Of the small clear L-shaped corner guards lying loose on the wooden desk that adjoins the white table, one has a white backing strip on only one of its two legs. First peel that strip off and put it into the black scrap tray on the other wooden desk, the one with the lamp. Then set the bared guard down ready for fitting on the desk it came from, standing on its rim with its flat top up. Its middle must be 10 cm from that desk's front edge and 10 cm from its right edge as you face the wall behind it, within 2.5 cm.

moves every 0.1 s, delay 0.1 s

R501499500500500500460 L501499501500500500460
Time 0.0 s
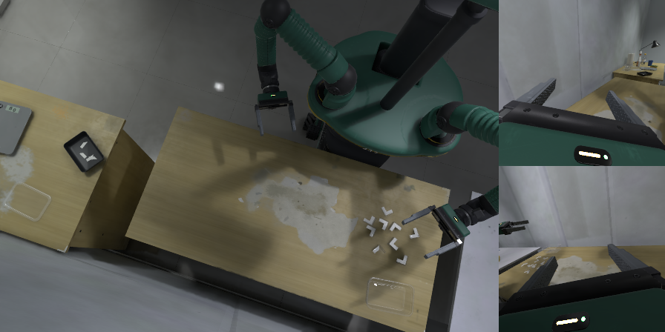C575 R531804363515507401401497485110e523721429 L636782265409507460463526589110e691703316

R503499493501499500460 L501507500503499497460
R506500480504498499460 L501521500507496493460
R510501466506496498460 L501535500512494488465
R513502455508495497460 L501546500516492483500
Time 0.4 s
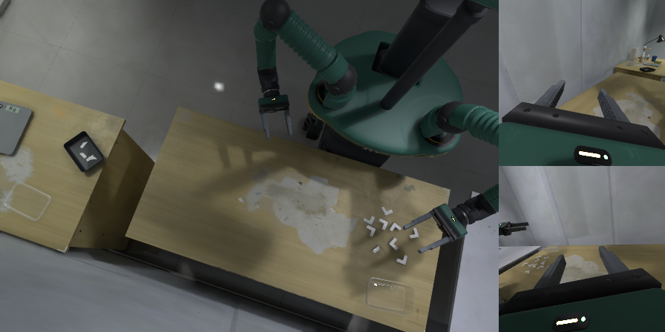C575 R532804357517510402402499482066e522720427 L636789265411516457461522589066e690703316

R514502450509495496460 L502551501518491481500
R515502450510495496465 L503552502518491480500
R515502450510495497500 L504552503518490480500
R515502450509495497500 L504552504518490480500
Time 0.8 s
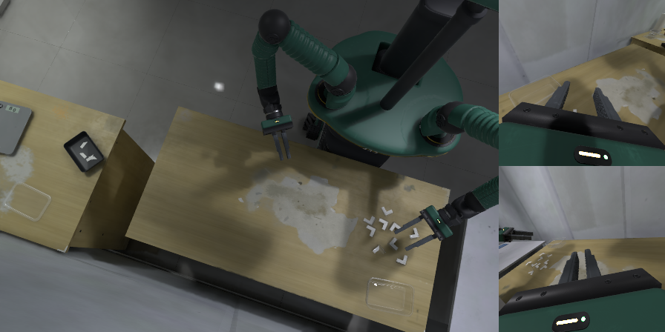C575 R538806336526522406404508475009e521714412 L636811265426550456454510588052e684701316

R515501450509495497500 L504552504518491480500
R514501450510496497500 L504550504518491480500
R513501457509496497500 L504543504516492482500
R510500468506497498500 L503532504512493486500
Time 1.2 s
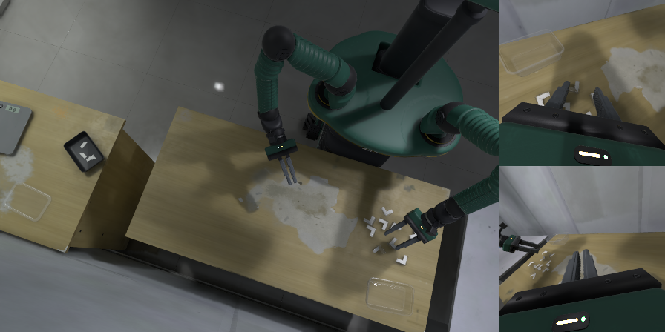C575 R544807314535533412407516468008e523710395 L637834267449579465444501583052e674704311

R506499481503499499500 L502518503507496491500
R502498493
L501499501
L501499501500499500500
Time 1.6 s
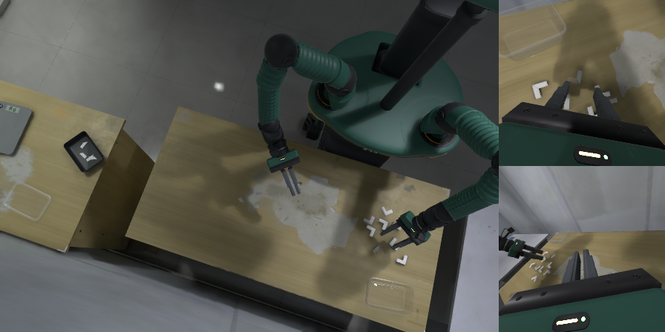C575 R546808306538536415408519467008e525709388 L638841267460587470440500580052e669707308

hold
R501498500
hold
L501498501
L501497501
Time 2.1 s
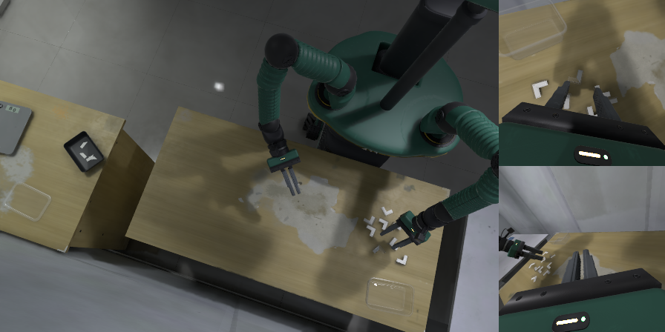C575 R546808306537536415407519468008e525708388 L638841267460587470440500580052e669707308

hold
hold
L501502499
L500515488
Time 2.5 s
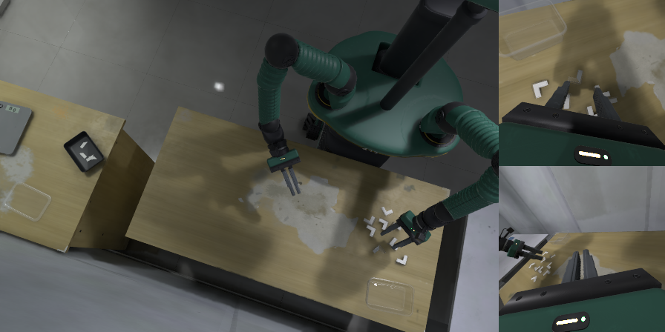C575 R546807307537536414407519468008e525708388 L638841268460587470440500580052e669706309

L498528478
L495529480
L493521488
L494512495
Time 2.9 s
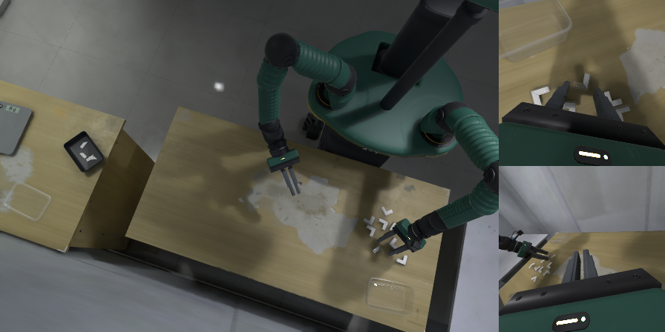C575 R546808306537536415407519468008e525708388 L637851261460587470440499580052e667716300

L497506499499500500460
L499501499499500500460
L500499500500500500460
L500499501500500500490
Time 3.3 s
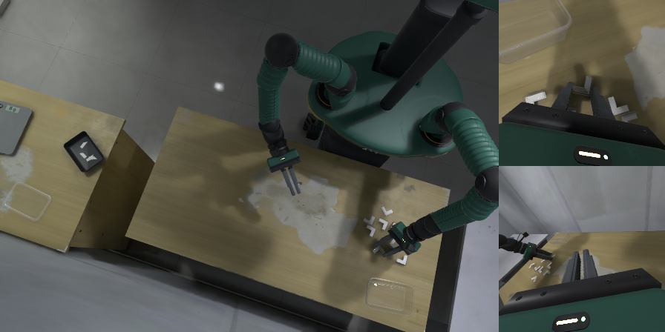C575 R546807307537536414407519468008e525708388 L635855259460587470440500580037e665720298

R502499499501500500500 L500497501500500500490
R506500492502499499500 L500485501500501500490
R512501484503498499500 L498473499498502501500
R519503476505497498500 L488469494492508506500
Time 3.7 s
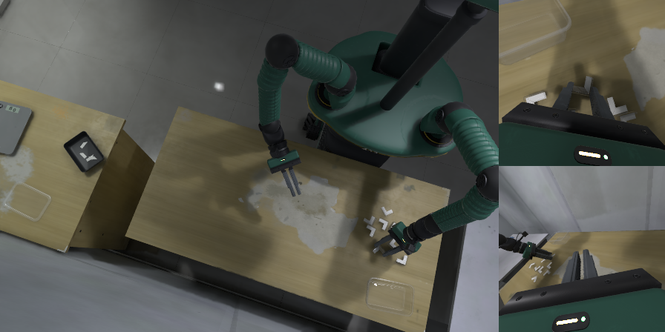C575 R547808305538537415408520467008e525708387 L634853259460587470440500580037e666718299

R523503470506496498500 L477472489485515510500
R524503467507496498500 L471478485481519513500
R524504467507497498500 L470483485480520514500
R524504467507497498500 L470484486480520514500
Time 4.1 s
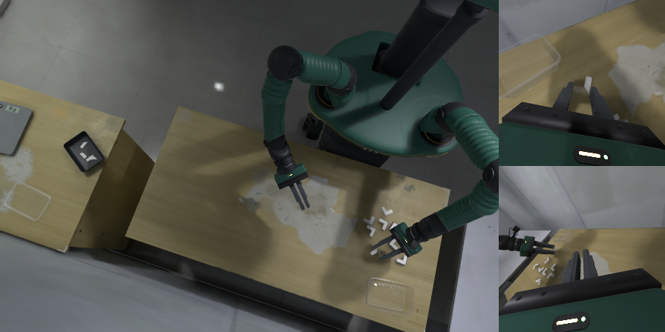C575 R556810293544543421410526464008e527709378 L626841255444575464456510589037e667715301

R525503467507496498500 L470483487479520514500
R524503468506496498500 L470483488479520514500
R524503468506497498500 L470484489479520514500
R523504468507497498500 L470484489480521514500
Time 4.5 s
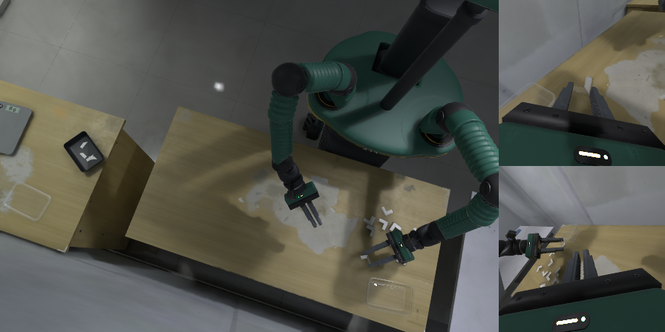C575 R566812278550548428414533462008e530712367 L612835249421551466480532593037e670725294

R523503468507497497500 L470484490480521514500
R523503468506496497500 L471484490480520514500
R522503469506496498500 L473485491480519514500
R518502475505498499500 L478487494484515511500
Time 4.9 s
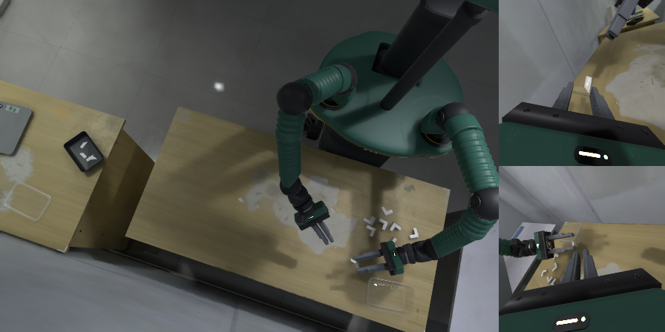C575 R576814263557553437418541460008e534716355 L599828244405525482499556583037e671740288

R514500483503499499500 L485491496488511508500
R507499493 L492494499
R502498499501500500500 L497496501498502502500
R499498501500500500500
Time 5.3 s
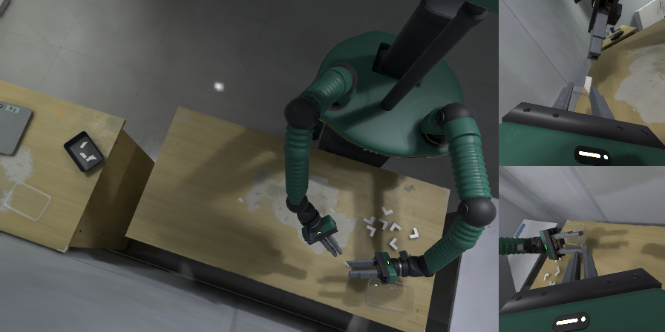C575 R583816255559555442420545461008e539719347 L592825241401511496505570571037e669751285

hold
hold
hold
hold
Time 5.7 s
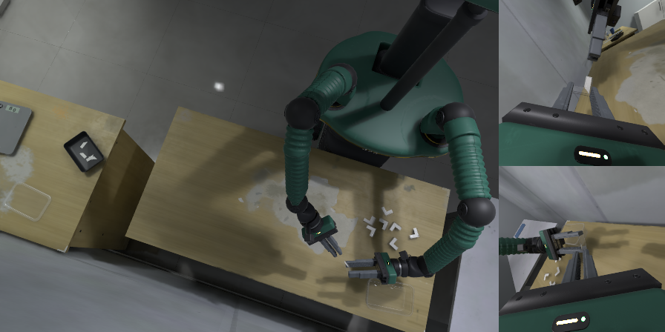C575 R582816255559555442420545461008e539719347 L592825241401510496504571571037e669751285

R500497502 L500498502
hold
R500497502
hold
hold
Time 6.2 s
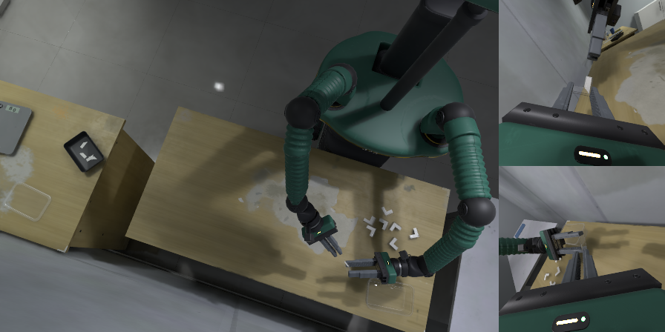C575 R582815255559555442420545461008e539719347 L592825241401510496504571571037e669751285

hold
B499498500
B496492501
B493483502
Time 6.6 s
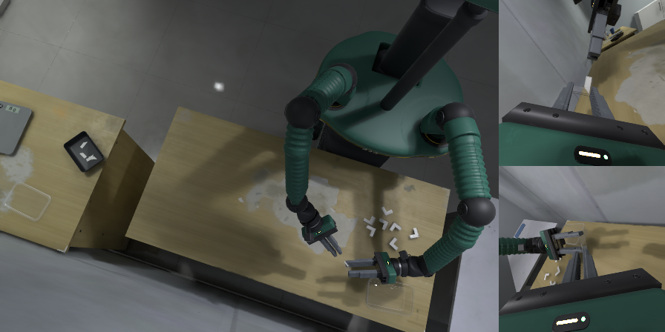C575 R582815255559556442420545461008e539719348 L592825242401510496504570571037e669751286

B489474502
B484465503
B481458504
B478452504
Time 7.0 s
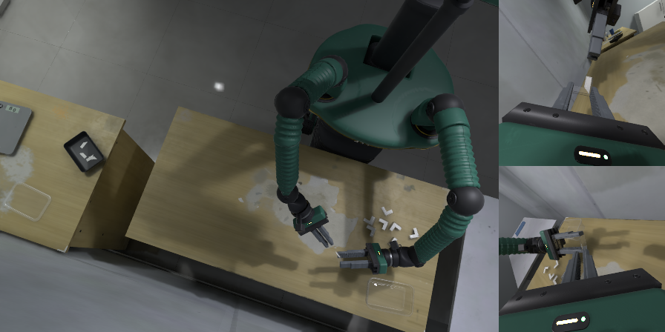C575 R573815265560556442420544460008e531719356 L583825251401510495504570571037e661751294

L499498502 B476447505
B475443506
B474441505
R500499501 B473441505
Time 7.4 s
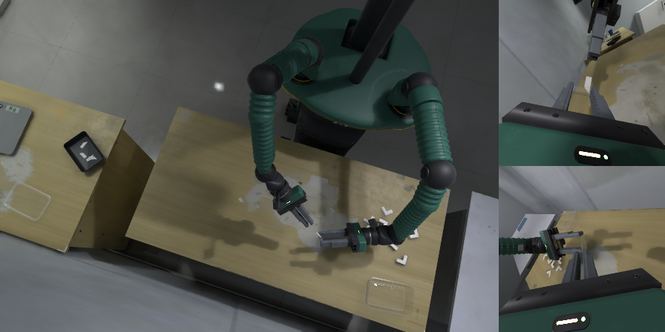C575 R556815283561555443421545459008e513719372 L566825270401510494503571571037e644751313

B474442505
B475444505
B476448505
B479453504
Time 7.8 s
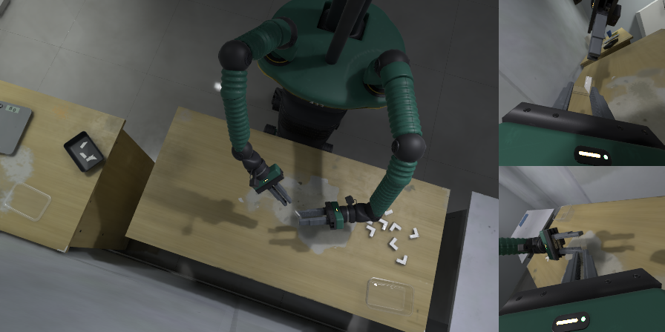C575 R537815302562555444421545457008e493719390 L548825289401510492502571571037e626751333

B482460504
B485468503
B489476502
B494485501
